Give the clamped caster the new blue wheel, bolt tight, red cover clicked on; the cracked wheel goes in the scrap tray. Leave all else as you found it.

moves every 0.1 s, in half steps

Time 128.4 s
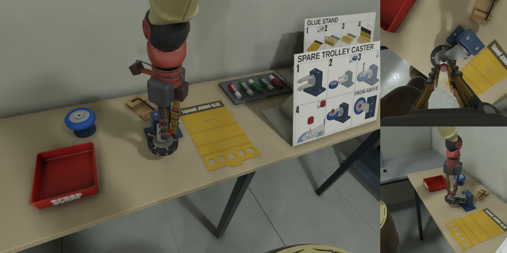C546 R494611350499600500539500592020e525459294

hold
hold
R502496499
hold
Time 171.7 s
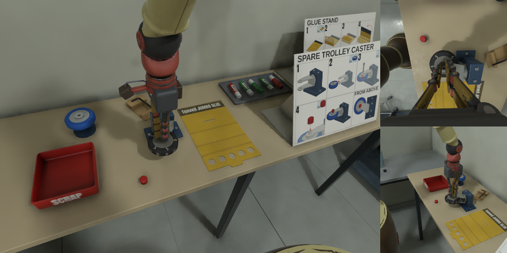C546 R490617351500600500452500587010e523465295

R502496499500378500500
R502496499500380500500
R502496499502382499500
R502496499502382499500
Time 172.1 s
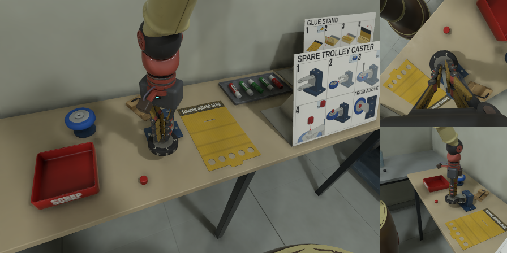C546 R490617351500600500402500522010e523465295

R502496499502380499500
R502496499500380500500
R502496499502382499500
R501496497502382499500
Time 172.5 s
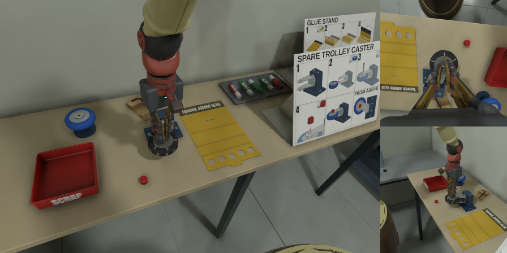C546 R490617352499600500413499451010e523465295

R501496497502382499500
R501496497502382499500
R503496497502380499500
R503496497502380499500
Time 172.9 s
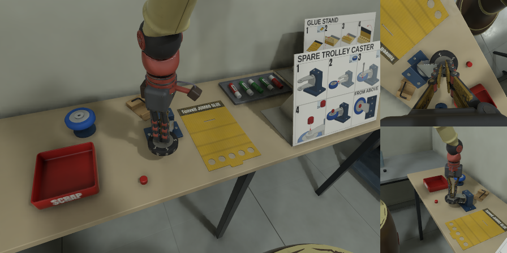C546 R490617352499600500478500402010e523465295

R503496497502382499500
R503496497502382499500
R504496499502382499500
R504496499502382499500
